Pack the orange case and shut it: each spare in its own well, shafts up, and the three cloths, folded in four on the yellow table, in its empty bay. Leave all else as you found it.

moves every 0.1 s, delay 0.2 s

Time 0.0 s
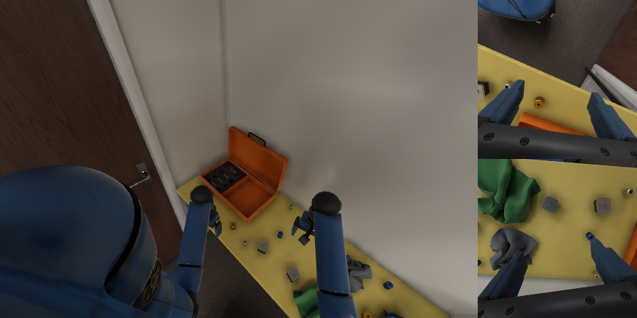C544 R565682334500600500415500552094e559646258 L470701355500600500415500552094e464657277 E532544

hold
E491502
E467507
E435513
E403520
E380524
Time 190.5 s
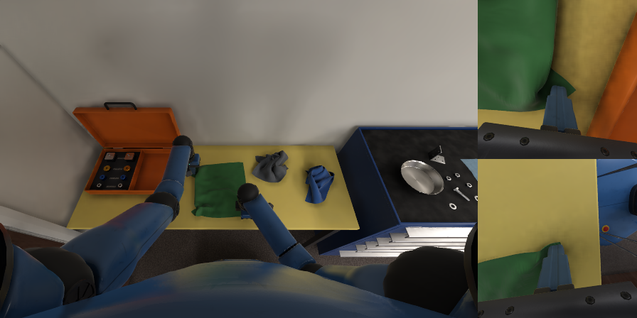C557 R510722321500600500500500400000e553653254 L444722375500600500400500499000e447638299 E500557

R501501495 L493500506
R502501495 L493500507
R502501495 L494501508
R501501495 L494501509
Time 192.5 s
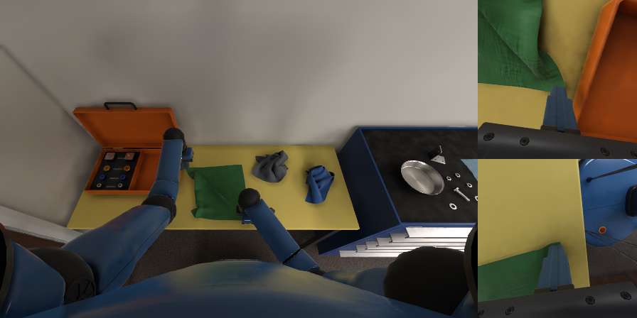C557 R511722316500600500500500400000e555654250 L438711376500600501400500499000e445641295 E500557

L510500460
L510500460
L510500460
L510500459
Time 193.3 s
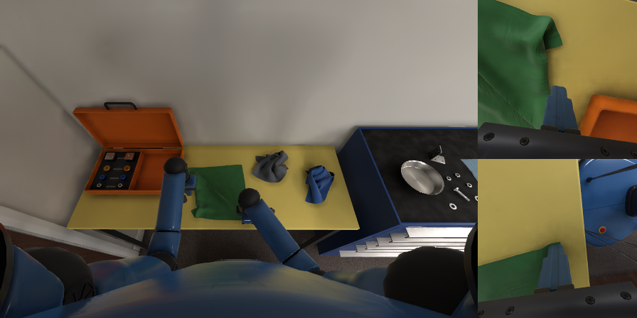C557 R511722316500600500500500400000e555654250 L447710339500600501400500499000e448653259 E500557

L505508481
L504510488
L503510493
L501507496
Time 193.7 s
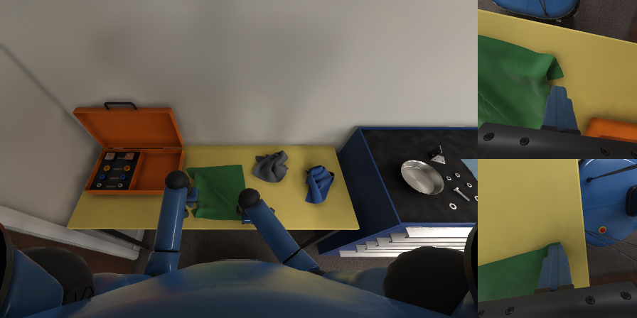C557 R511722316500600500500500400000e555654250 L450711327500600501400500499000e449654247 E500557

hold
hold
L500499500
L500500500500501500500
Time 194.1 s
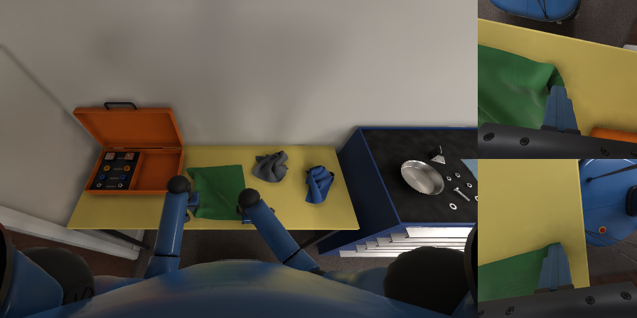C557 R511722316500600500500500400000e555654250 L451714325500600500400500499000e449654245 E500557

L500505499500506500500
L500510499500511500500
L500511498500513500500
L499510499500512500500
L499505499500507500500
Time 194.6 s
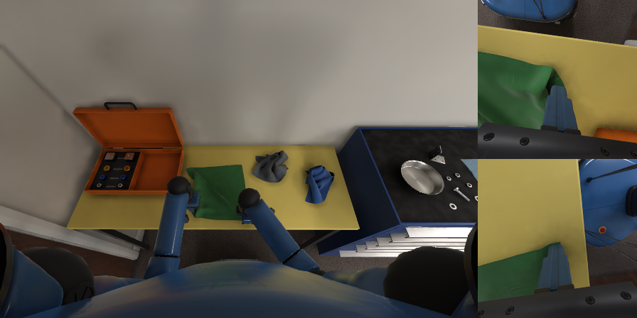C557 R511722316500600500500500400000e555654250 L451716325500600500400500508000e449654245 E500557

L500501500
hold
hold
L500503500
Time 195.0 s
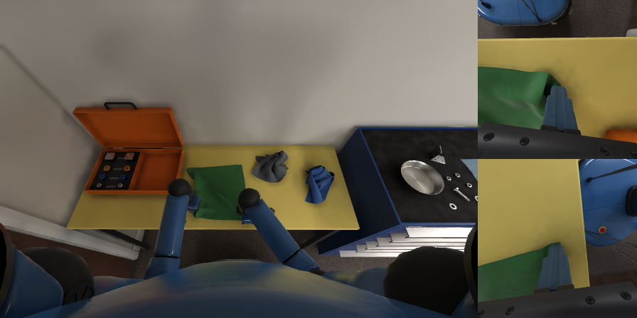C557 R511722316500600500500500400000e555654250 L450719324500600500402500519000e449654244 E500557

L500506500
L500506500
L500506500
hold
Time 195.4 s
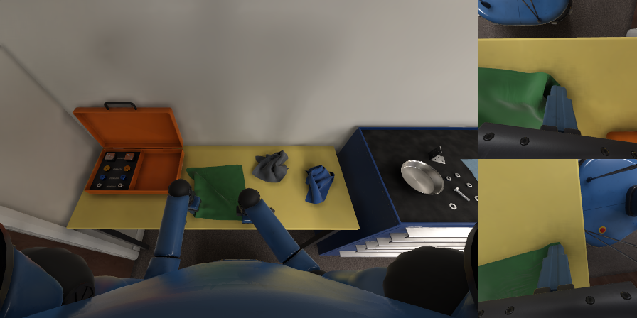C557 R511722316500600500500500400000e555654250 L451721324500600500402500519000e449654245 E500557

hold
hold
hold
L498501497500494500500
L495501495500488500500
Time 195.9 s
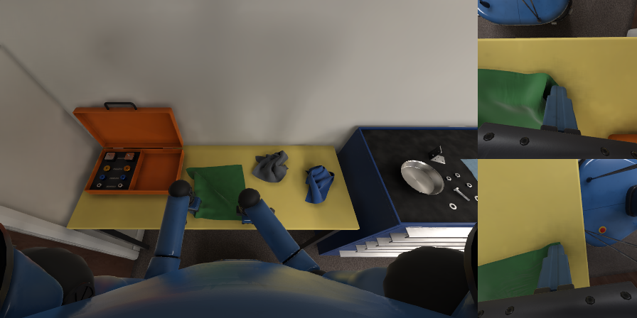C557 R511722316500600500500500400000e555654250 L451722324500600500402500519000e449654245 E500557

L494501494499486500500
L494501493499485500500
L494501493500485500500
L495501493500485500500
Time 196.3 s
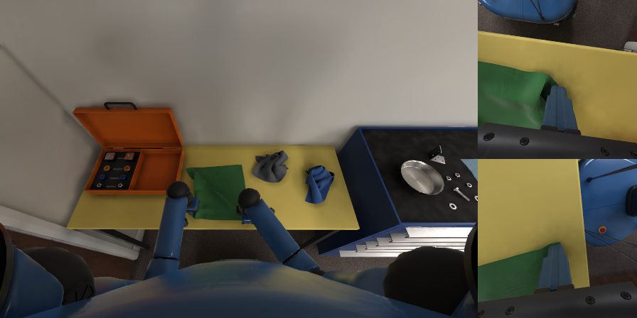C557 R511722316500600500500500400000e555654250 L449722323500600500400500505000e449654244 E500557

L496501493500485500500
L496501493500485500500
L496501492499485500500
L496501491499485500500
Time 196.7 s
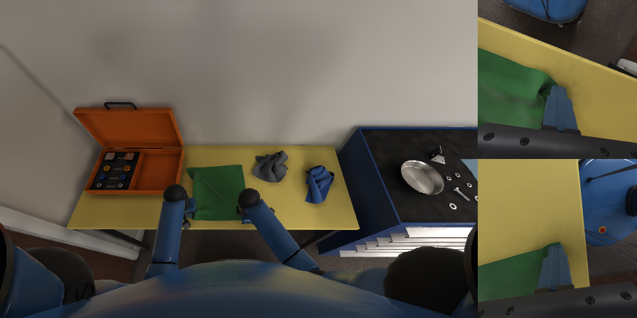C557 R511722316500600500500500400000e555654250 L447722320500600500402500479000e449653241 E500557

L497501491500485501500
L498501491500485501500
L498501491500485500500
L498501491500485500500
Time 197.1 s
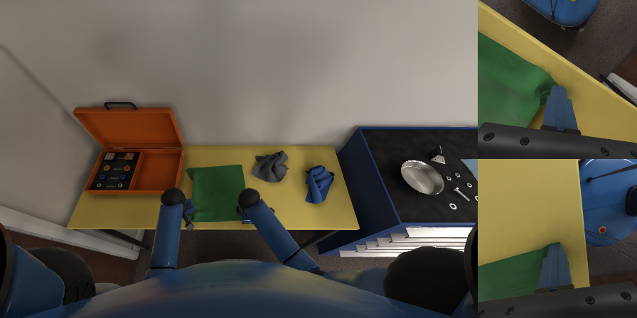C557 R511722316500600500500500400000e555654250 L445722316500600500409500458000e449653237 E500557

L498501491499486500500
L498501492499487500500
L498501495500492500500
L499501497500497500500
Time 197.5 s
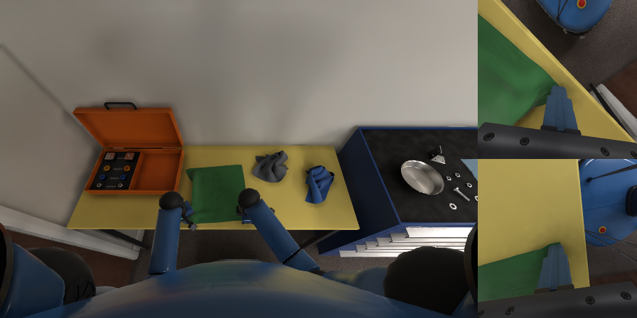C557 R511722316500600500500500400000e555654250 L445722313500600500419500441000e449653234 E500557

hold
hold
hold
R501495500 L500495500
R501488500 L500488500
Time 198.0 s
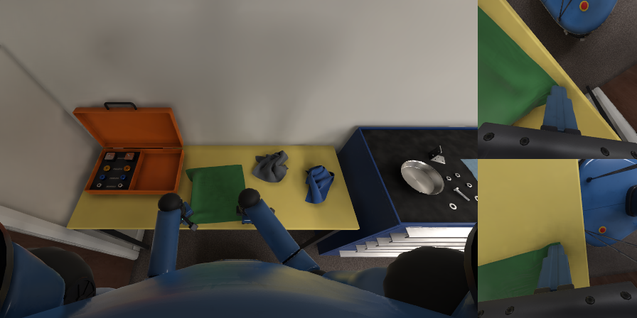C557 R511722316500600500500500400000e555654250 L444722312500600500424500435000e450652233 E500557

R500480500 L500480500
R500476500500500500510 L500476500500501500510
R501478502500500500506 L499478502500504500506
R502482505500500500508 L499482504500507500508
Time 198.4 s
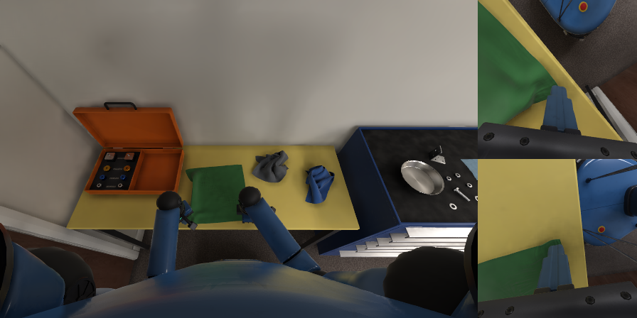C557 R512717316500600500500500400000e556654249 L444717312500600500424500435000e450652232 E500557

R502487508 L498487507500511500500
R503491509 L497491509499514500507
R503494510 L497493510499515500500
R503495510500500500510 L497495509500515500504
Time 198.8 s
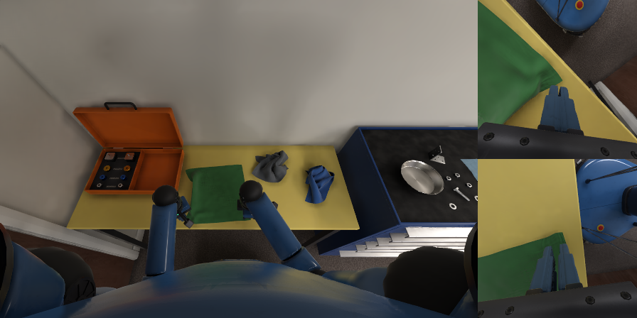C557 R512708318500600500500500400010e555654251 L444709314500600500417500444002e450653234 E500557

R504494509 L497495509500515500500
R504494509500500500504 L497494509500515500503
R504494510 L497494509500515500500
R504494509500500500503 L497494509500515500503
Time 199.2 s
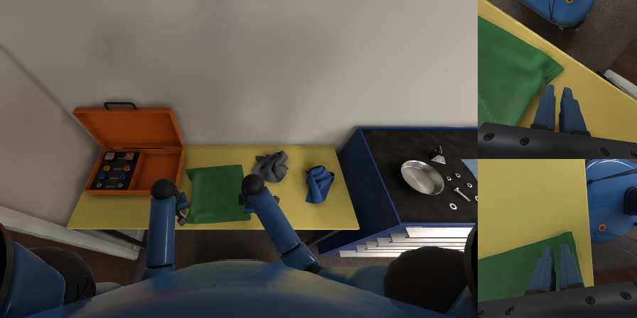C557 R514706322500600500500500400012e554653253 L442706318500600500406500465012e450653238 E500557

R503494509 L497494509500515500500
R503494510500500500503 L497494510500515500504
R503495510 L497494509500515500500
R504494509500500500504 L497494509500515500503
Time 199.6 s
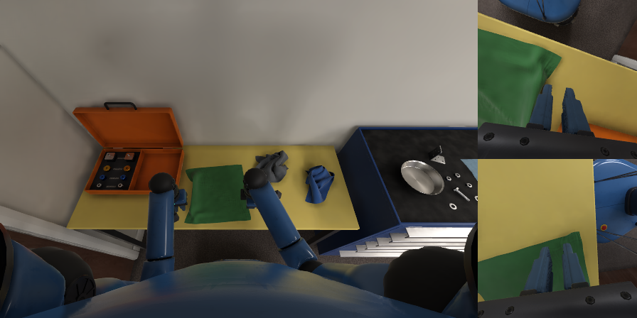C557 R515703326500600500500500400019e552653256 L441703322500600500401500488018e449654243 E500557

R504494509 L497494510500515500500
R503494510500500500503 L497494509500514500503
R503494510 L497494509500514500500
R504494510500500500503 L496495509500515500504
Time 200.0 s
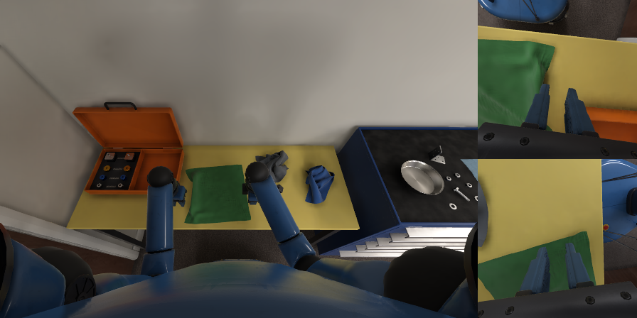C557 R517701331500600500500500400026e551653259 L439701326500600500401500511025e449654248 E500557

R504494509 L496494510501515500500
R504494509500500499503 L497494509501515500503
R503494509 L498494509500515501500
R503494510501500500504 L497494509500515501504
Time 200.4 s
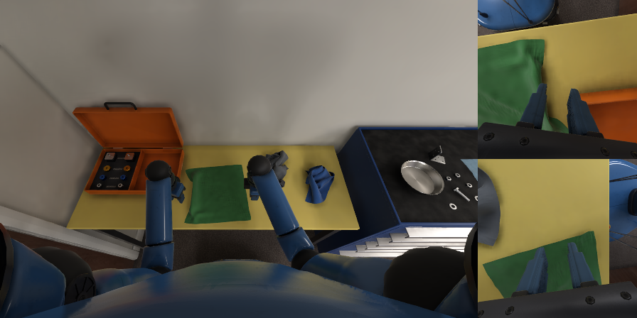C557 R519698335500600499500499400032e550652263 L438698330500600500406500533032e448654252 E500557

R504495510 L497494509500515500500
R504494509500500500503 L497494509500515500503
R503494509 L497494510500515500500
R503494509500500500503 L497494509500514500500
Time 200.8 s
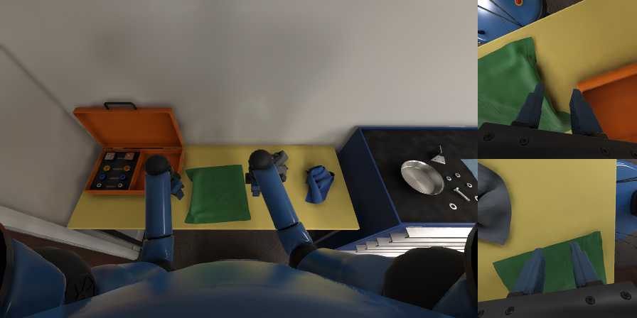C557 R520696340500600500500500400039e549652266 L437696334500600500416500554039e447653257 E500557

R503495509 L497495508500513500500
R503495508 L498496507500512500504
R502496505 L498496505500509500500
R501498503 L499497503500506500500
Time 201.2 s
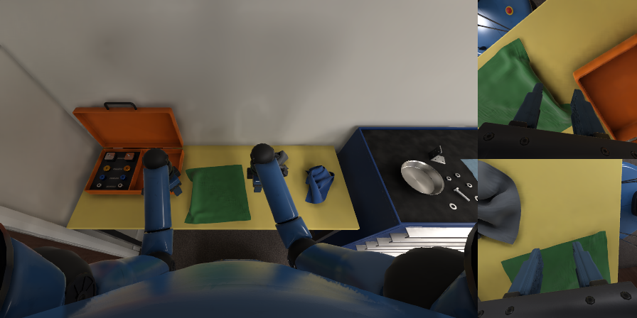C557 R521693343500600500500500400045e549651270 L435693338500600500428500570042e447653261 E500557

R501499502
L500499500
hold
hold
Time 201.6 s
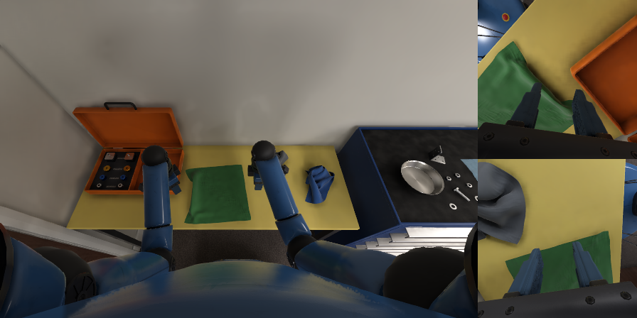C557 R522692345500600500500500400045e548650272 L435692340500600500438500578046e446652263 E500557

R494501497500500501500 L500501503500498500497
R488502495500501502496 L501503506500495500494
R482503494500501504500 L502504510500493500500
R476504493500501505490 L502505513500491500489
R471506490500501505500 L502506515500489500500
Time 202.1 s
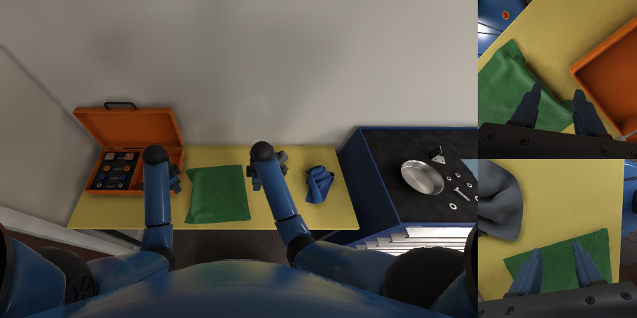C557 R521693345499600500500500400045e548650271 L435692341500600500436500577046e446652264 E500557

R468507488501502506495 L503507516500488500494
R465507488501502507500 L503507518501487500500
R464507488500502507494 L503507518501486500495
R464507488500502508500 L503507518500486500500
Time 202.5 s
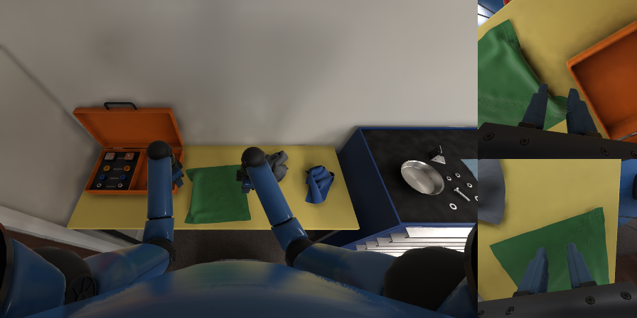C557 R509695341492600500498500400030e547651269 L436695347500600500425500566030e446651270 E500557

R465506488501501508495 L503507519500487500494
R465506488501501507500 L503507519500487500500
R465507488500502507495 L503507518500487500495
R465506488500502507500 L503507518501486500500
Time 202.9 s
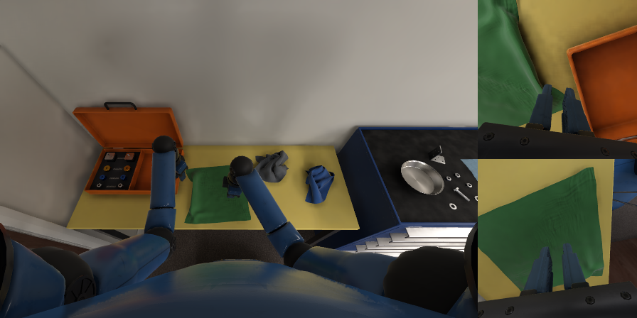C557 R491698335480598502495501400019e545651267 L437699356500600500412500547019e446649277 E500557

R465506488501502507495 L503507518501486500495
R464506488501502508500 L503507518500487500500
R465506488500501508500 L503507518500487500500
R466506489500501507500 L503507518501487500500
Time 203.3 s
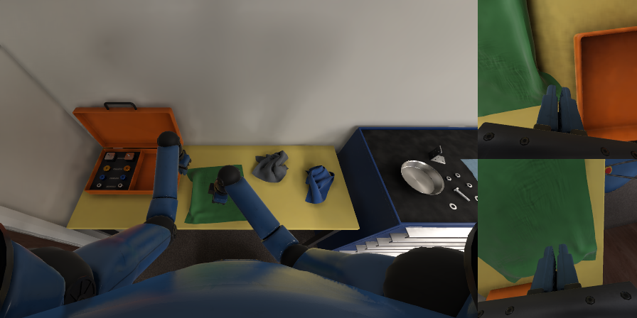C557 R476702329470595503492501400008e543651265 L438703364500600500404500527007e446646285 E500557

R467507489501502507492 L503508516501487500493
R472508489501502506500 L503508512500489500500
R479508490500501504500 L502509508500493500500
R483509491 L501510506500496500500
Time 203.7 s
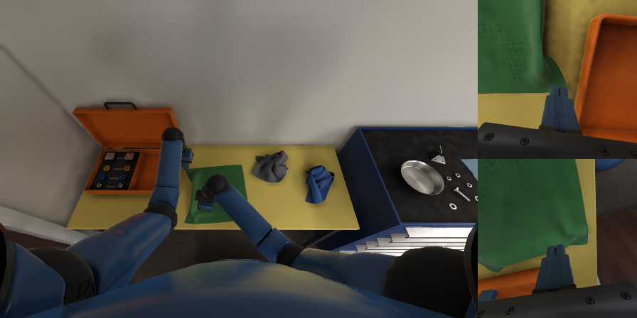C557 R460705324460592505489500401000e540651265 L440706372500600500400500507000e446642293 E500557

R485511491 L500511503
R487513492 L500512502
R488514491 L500514501
R489514491 L500514500
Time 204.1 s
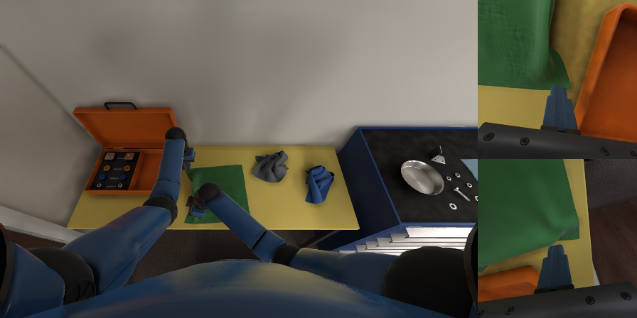C557 R452709320457590505488500401000e537650265 L440711375500600499400500499000e446639297 E500557

R489513492 L500513499
R491510493 L500510500
R494507494 L500507500
R497504497 L500504500
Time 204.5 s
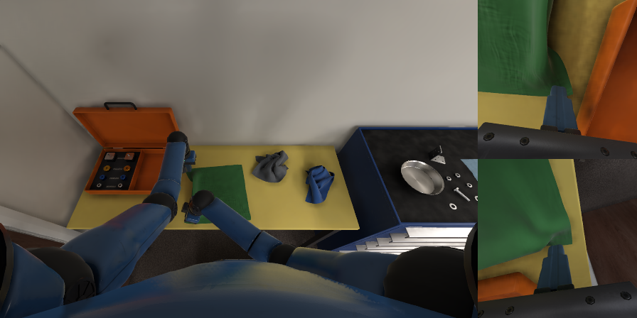C557 R447715317457590505488500401000e534649265 L440717375500600499400500499000e446638298 E500557

hold
hold
hold
R500503500 L500502499
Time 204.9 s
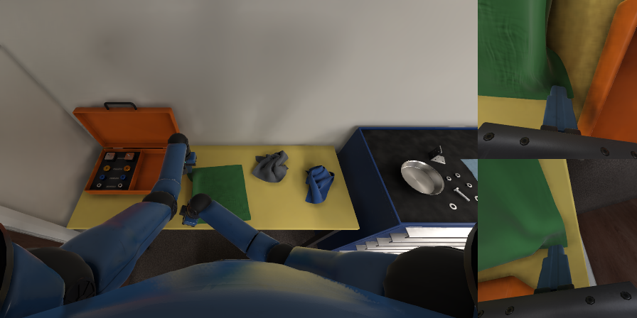C557 R445718315457590505488500401000e533649265 L440719375500600499400500499000e445638299 E500557

R500506500 L500505500
R500506500 L500506500
R500506500 L500506500
hold
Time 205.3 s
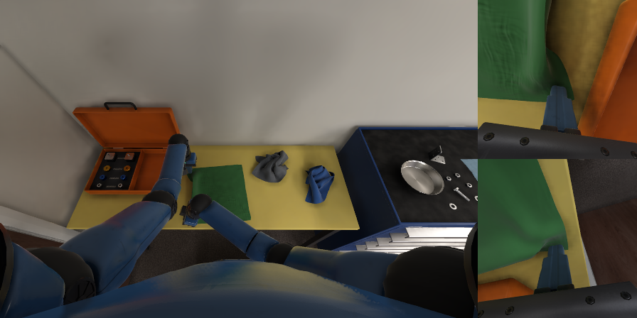C557 R445719315457590505488500401000e533649266 L440721375500600499400500499000e445637300 E500557

hold
R500502497 L499501503
R500502495 L499501506
R500502494 L498501508
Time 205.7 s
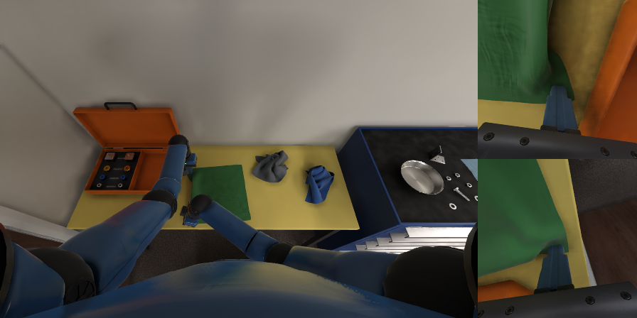C557 R444720315457590505488500401000e532649266 L440722376500600500400500499000e445637301 E500557

R500502494 L498501509
R500502494 L498501509
R500502494 L499501508
R500502496 L499501505
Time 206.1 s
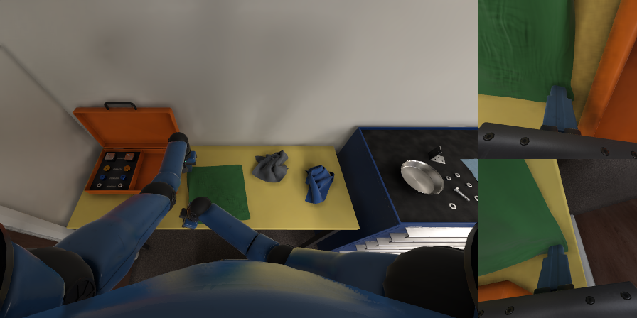C557 R444720313457590505488500401000e533649265 L439722379500600499400500500000e445634305 E500557

L499501502501500500500
hold
hold
R501495499 L500495501
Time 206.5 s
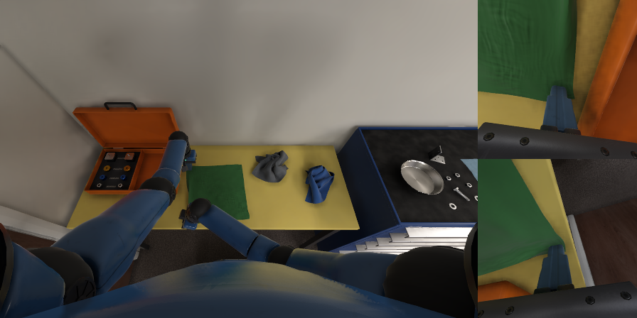C557 R444720312457590506488500401000e533649265 L439722380500600500400500500000e444631308 E500557

R502488499 L500488501
R503481500 L500481500
R506477502500500500510 L500476499500501500510
R515478506500499498507 L500477495500505500507
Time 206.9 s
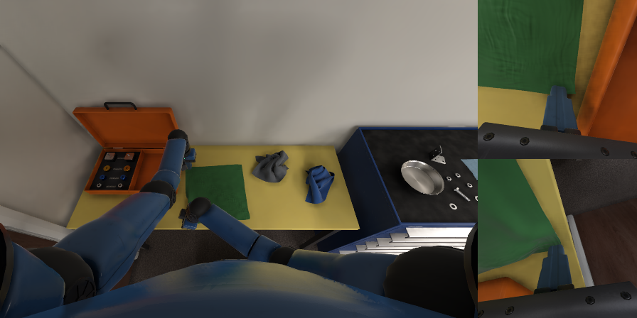C557 R445717311457590505488500401000e535650263 L439718380500600500400500500000e445633305 E500557

R525482511500498495510 L501481491500509500510
R533487517499497492500 L501486489500512500500
R538491520499496491516 L500490488500514500506
R540492521500496491500 L500491487499515500500
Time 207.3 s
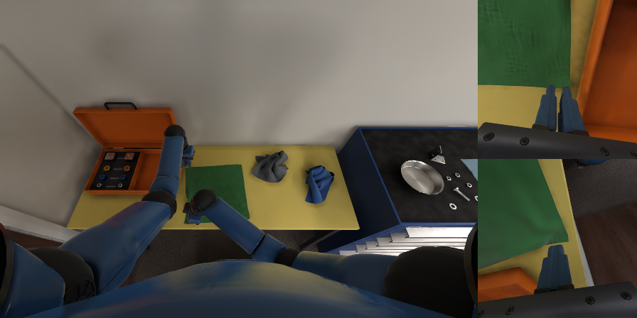C557 R453708315462592504490501400002e538651263 L439709378500600500400500509010e445637300 E500557

R541492521500496491509 L500490486499516500506
R541492521499496491500 L501490486500516500500
R540492521499496490506 L501491486500515500506
R540491521500496490500 L500491486500515500500
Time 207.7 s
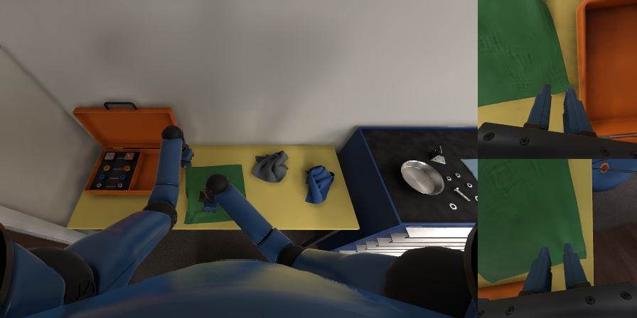C557 R471704324474596501497501400021e541651265 L439705372500600500405500532022e445641293 E500557

R539492520500496491504 L500491486500515500503
R533494518500497493500 L501493487500515500500
R526495516500498494500 L502495487499515500500
R519497513500498495500 L502497488499515500500
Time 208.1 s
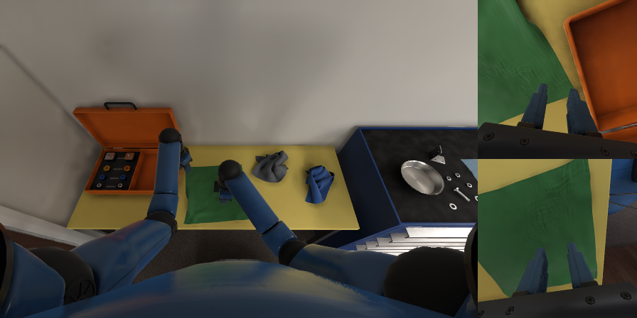C557 R488701333486599500503500400031e542650268 L440701366500600501415500553031e446645287 E500557

R513499511500498497504 L502500488500515500504
R512500510501499498500 L502500489500515500500
R511500509501499498500 L502500488500515500500
R511500509500499498500 L502500488500515500500
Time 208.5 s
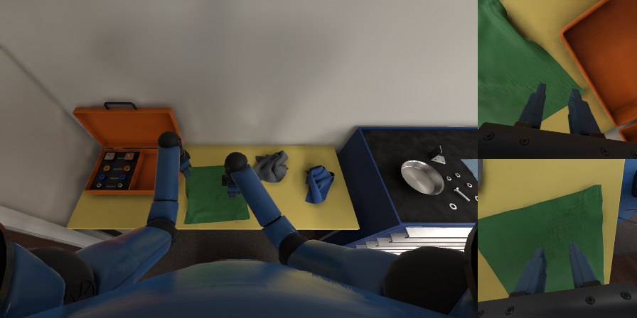C557 R496700339492600499505500400035e542649271 L441700360500600500430500572035e446647282 E500557

R511500510500499498503 L503500488500515500504
R511500510500499498500 L503499489500515500500
R511500510500499498500 L502500488500515500500
R511500509 L502500489500515500500
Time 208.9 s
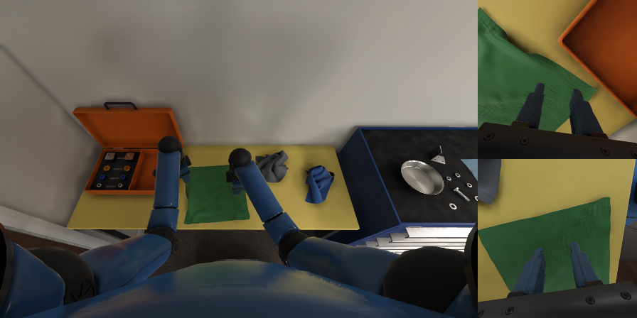C557 R501700343495600500507500400038e542649274 L442700355500600500449500586039e447649277 E500557

R511499509501499498504 L502500489500515500503
R511499509501498498500 L502500489500514500500
R510500508 L502500489499513500500
R508500507500499499500 L502500491499512500500
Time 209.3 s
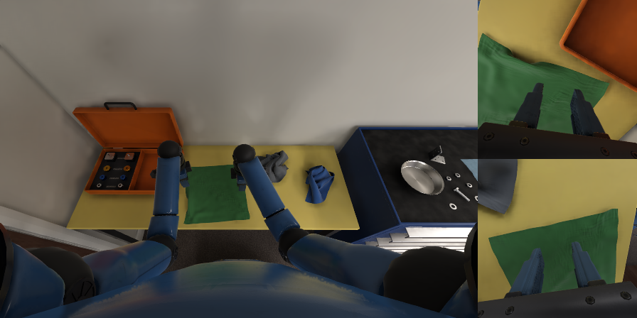C557 R506700348498600500509500400042e543648276 L443700351500600501470499596042e447651272 E500557

R506500506500499498500 L501500494500509500500
R505500504 L501500495500506500500
R504499503 L500500496500505500500
hold
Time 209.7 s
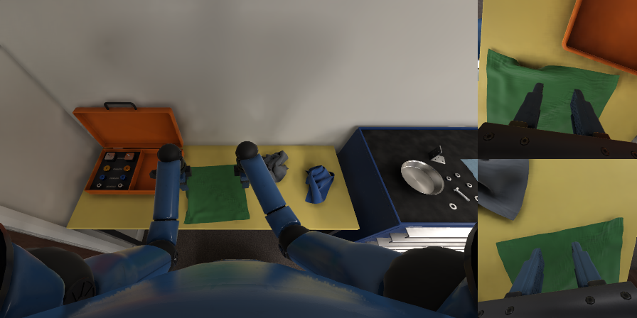C557 R509700350500600500510500401042e543648278 L443700347500600500486500599042e447651268 E500557

hold
hold
R498506499 L500505499
R495512498500501500500 L500511499500501500500
R493517497 L499517498
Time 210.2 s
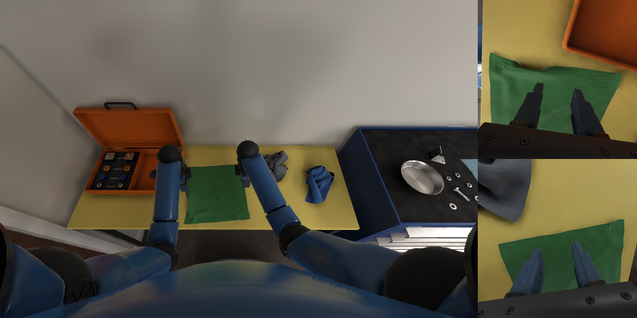C557 R510700351500600500510500401042e543647279 L443700346500600500490500599042e448652267 E500557

R492521497500502500500 L498521497500501500500
R493522497 L498522497500502500500
R495521498500501500500 L499522498
R497521499 L499521499
